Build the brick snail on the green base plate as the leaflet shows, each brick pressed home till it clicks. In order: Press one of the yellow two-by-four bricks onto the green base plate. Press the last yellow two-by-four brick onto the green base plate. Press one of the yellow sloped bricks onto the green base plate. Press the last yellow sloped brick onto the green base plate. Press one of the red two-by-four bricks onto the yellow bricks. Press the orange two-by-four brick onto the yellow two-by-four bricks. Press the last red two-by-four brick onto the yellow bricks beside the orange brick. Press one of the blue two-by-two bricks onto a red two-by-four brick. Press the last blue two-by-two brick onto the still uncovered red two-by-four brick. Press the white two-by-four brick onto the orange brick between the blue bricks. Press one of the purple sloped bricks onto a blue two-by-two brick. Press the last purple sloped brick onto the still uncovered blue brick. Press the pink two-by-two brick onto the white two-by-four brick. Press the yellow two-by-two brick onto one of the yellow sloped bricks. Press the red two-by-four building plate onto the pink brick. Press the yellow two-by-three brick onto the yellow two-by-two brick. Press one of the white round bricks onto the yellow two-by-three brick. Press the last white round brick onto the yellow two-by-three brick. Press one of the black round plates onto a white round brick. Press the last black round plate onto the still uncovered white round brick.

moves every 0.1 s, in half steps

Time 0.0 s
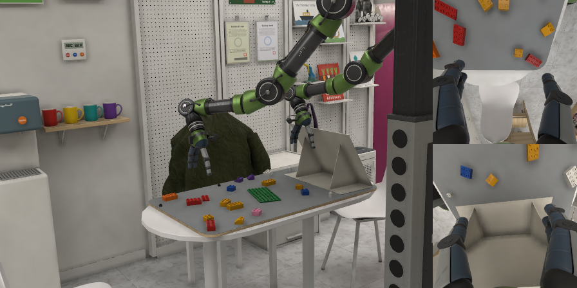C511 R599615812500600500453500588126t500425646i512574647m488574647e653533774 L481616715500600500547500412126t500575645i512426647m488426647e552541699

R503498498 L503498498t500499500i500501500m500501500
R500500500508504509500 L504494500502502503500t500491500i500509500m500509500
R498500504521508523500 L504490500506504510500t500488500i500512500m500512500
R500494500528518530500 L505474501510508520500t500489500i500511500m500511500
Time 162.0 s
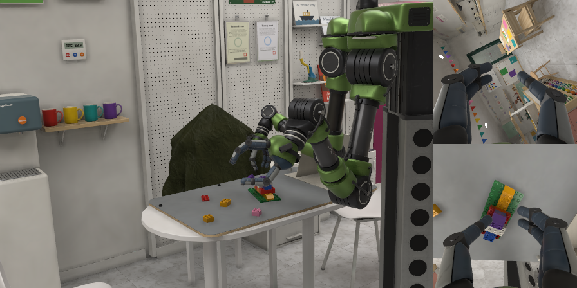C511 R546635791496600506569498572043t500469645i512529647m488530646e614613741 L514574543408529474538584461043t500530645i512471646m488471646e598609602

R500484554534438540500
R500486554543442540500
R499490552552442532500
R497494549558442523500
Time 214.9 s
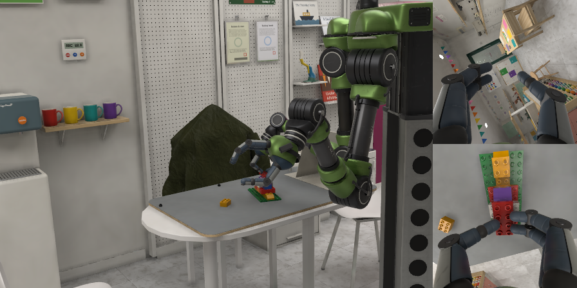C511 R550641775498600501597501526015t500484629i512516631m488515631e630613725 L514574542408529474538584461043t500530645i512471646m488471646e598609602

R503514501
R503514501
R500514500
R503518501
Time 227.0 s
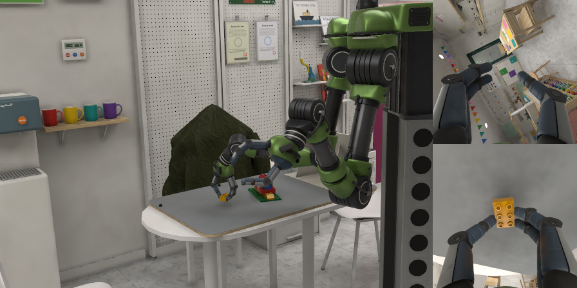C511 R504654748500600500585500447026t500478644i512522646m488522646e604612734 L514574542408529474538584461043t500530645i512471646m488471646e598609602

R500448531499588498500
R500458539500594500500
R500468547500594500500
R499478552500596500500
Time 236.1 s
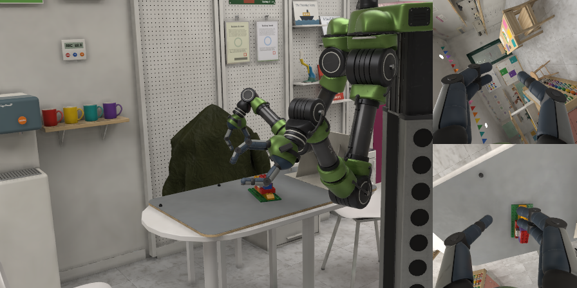C511 R520614809501600500596499529041t500470646i512528647m488528647e592604762 L514574543408529474538584461043t500530645i512471646m488471646e598609602

R421404548500494500500
R421404548500494500500
R422404549501494502500
R422404549501494502500
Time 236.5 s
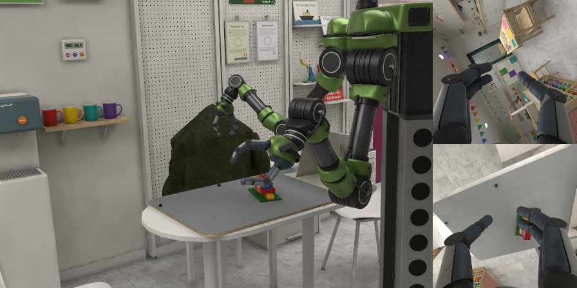C511 R507598817501600501595499532041t500470646i512528647m488528647e578592773 L514574543408529474538584461043t500530645i512471646m488471646e598609602

R422404549501494502500
R421404548499494503500
R423406547499494503500
R430414542
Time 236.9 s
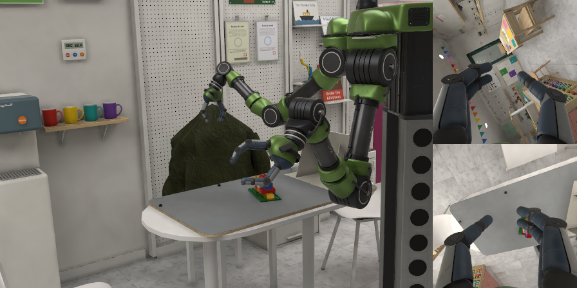C511 R494583825501600500594499535041t500470646i512528647m488528647e566576783 L514574543408529474538584461043t500530645i512471646m488471646e599609602

R442428535501496502500
R462452523
hold
hold
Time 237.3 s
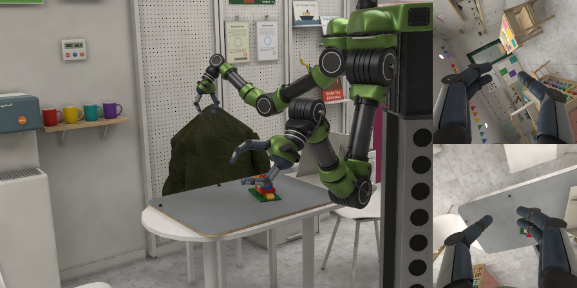C511 R487576829500600500593500537041t500470646i512528647m488528647e559565787 L514574543408529474538584461043t500530645i512471646m488471646e599609602

hold
R502496499
hold
B497498497
B487491490
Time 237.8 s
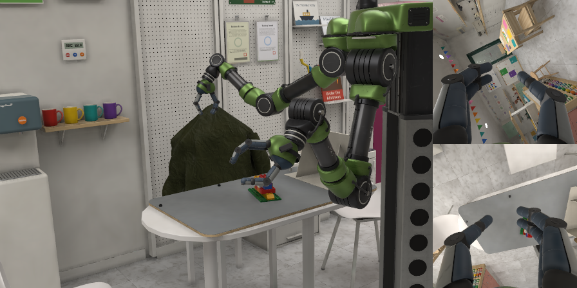C511 R488576830500600500593500536041t500470646i512528647m488528647e560565788 L514574543408529474538584461043t500530645i512471646m488471646e599609603

R505498501 B474482481
B463475474
B458472469
B458472469
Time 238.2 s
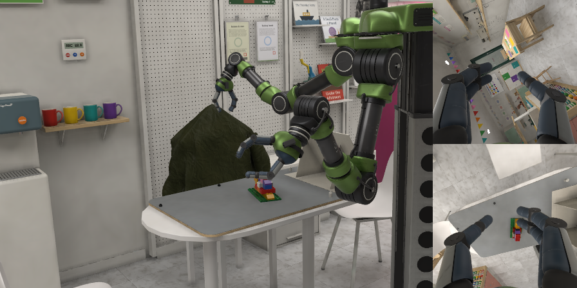C511 R515575850500600501596500529041t500470646i512528647m488528647e583565803 L520573562406529481534584458043t500530645i512471646m488471646e608609615

B465477474
B477484483
B490493492
B493493493
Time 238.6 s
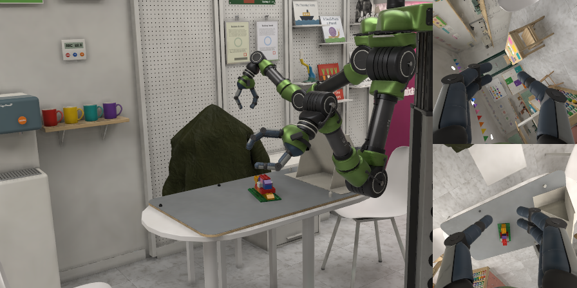C511 R537575864499600500597501524041t500470646i512528647m488528647e601565812 L526573577405529486532584456043t500530645i512471646m488471646e616609624

B485485485
B473474476
B465466470
B462464468
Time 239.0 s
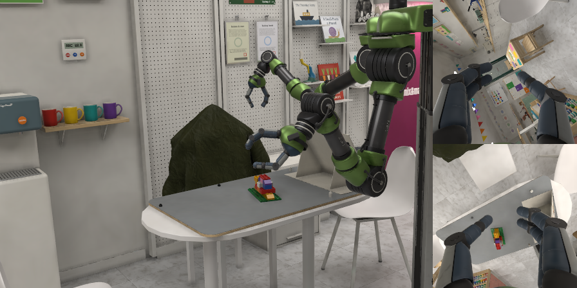C511 R557575879501600501598499518041t500470646i512528647m488528647e621565825 L528574593405530493529584454043t500531645i512471646m488471646e623609636

B466467471
B475476479
B488488489
hold
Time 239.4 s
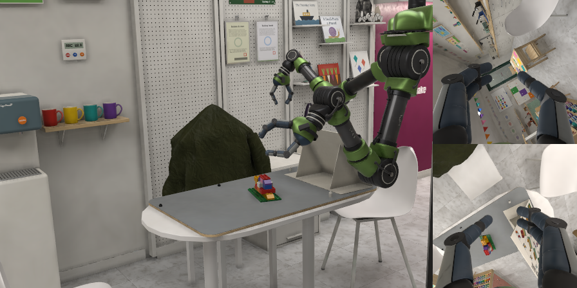C511 R585576896499600500599501511041t500470646i512528647m488528647e642565836 L537572613404529499526584452043t500531645i512471646m488471646e632609647

hold
hold
hold
hold
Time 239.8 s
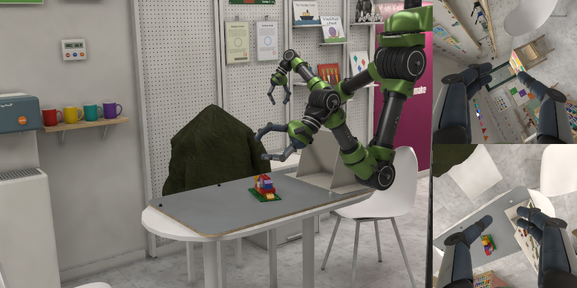C511 R582576895501600501599499511041t500470646i512528647m488528647e642565836 L534574611404530499527584453043t500531645i512471646m488471646e632609647

hold
hold
hold
hold
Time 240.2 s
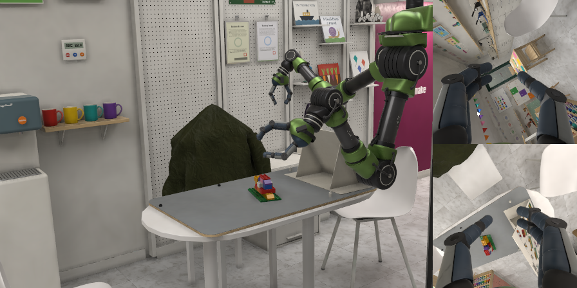C511 R583576895500600500599500511041t500470646i512528647m488528647e642565836 L535574612404529499526584452043t500531645i512471646m488471646e632609647

hold
hold
hold
hold
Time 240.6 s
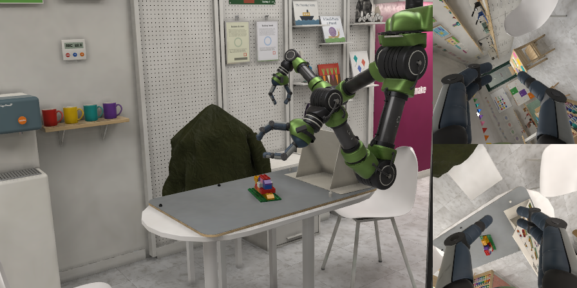C511 R583576895500600500599500511041t500470646i512528647m488528647e642565836 L535574612404529499526584452043t500531645i512471646m488471646e632609647

R504524491500490500500
R507552484500480500500
R512584477500470500500
R516604472500464500500
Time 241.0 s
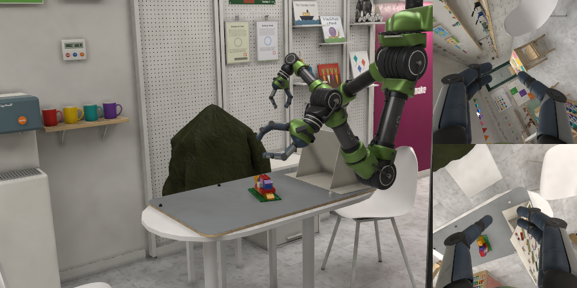C511 R584583893500600500598500520041t500470646i512528647m488528647e643568834 L535574611404529499526584452043t500531645i512471646m488471646e632609647

R518618468500460500500
R517622466500458500500
R517624466500456500500
R517624466498456501500
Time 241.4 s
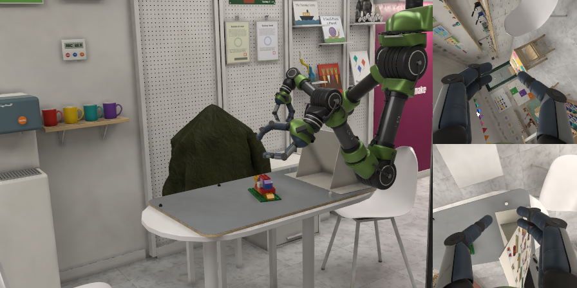C511 R587602889500600501591499542041t500470646i512528647m488528647e647578829 L535574611404529499526584452043t500531645i512471646m488471646e632609647

R517624466498456501500
R517624466498458501500
R517624466500458500500
R517624466500458500500
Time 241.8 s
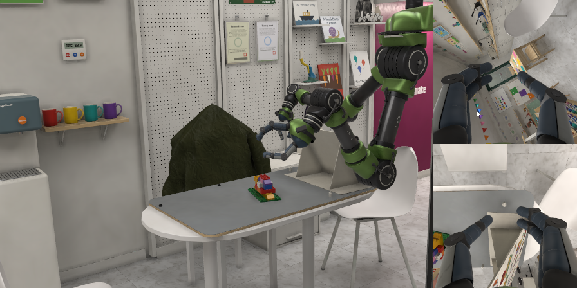C511 R589623883500600500578500563041t500470646i512528647m488528647e650584824 L535574611404529499526584452043t500531645i512471646m488471646e632609647

R517624466500456500500
R516622469500456500500
R514610473500460500500
R511592479500468500500
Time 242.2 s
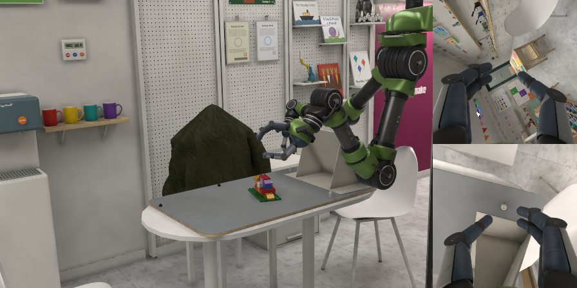C511 R591643879500600500560500580041t500470646i512528647m488528647e651587821 L535574611404529499526584452043t500531645i512471646m488471646e632609647

R508560486500478500500
hold
hold
hold
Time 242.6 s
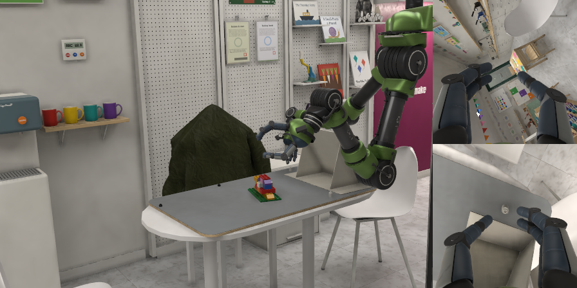C511 R592651877500600500552500585041t500470646i512528647m488528647e650586821 L535574611404529499526584452043t500531645i512471646m488471646e632609647

hold
R501510497t500505500i500496500m500496500
R500522496501502502500i500495500m500495500
R500528496t500506500m500495500
